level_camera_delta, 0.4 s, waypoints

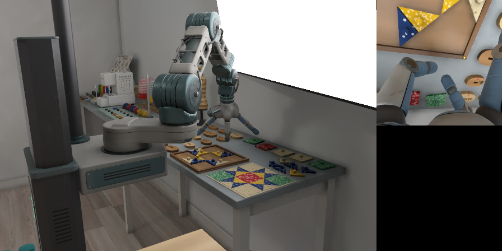R 155 398 1386, 3 98 20, 8 -20 98, 17, tips 0 -18 158, 124 0 138, 0 18 157, -123 0 139. Base. Camera 465, -1 24 97, 100 3 0

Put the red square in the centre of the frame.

R608500516527563490501t500500500i499500501m500500500r500500500 B500500500
